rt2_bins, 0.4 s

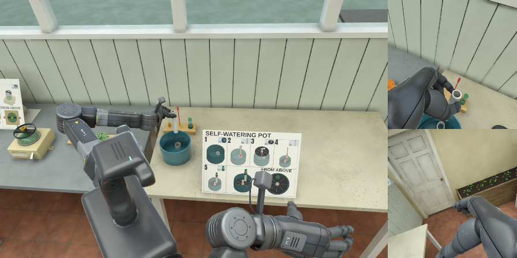R 322 -310 595, 78 26 -56, 36 -93 7, 96, tips 15 -12 123, 21 106 124, 4 106 125, -13 107 122, -28 104 102. L 401 548 240, 77 0 -64, 0 -100 0, 9, tips 15 -30 124, 16 -62 126, 6 -45 64, -10 -42 58, -22 -41 52. Base. Camera -38 -465 1173, 35 64 -69, 85 -53 -6

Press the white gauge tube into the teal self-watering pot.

0 128 128 128 128 128 128 0 128 128 128 128 128 128 128 128 128 128 128 128 128 128 128 127 127 110 128 128 128 255 128 128 128 128 128 128 128 128 128 128 128 128 128 128 128 128 128 128
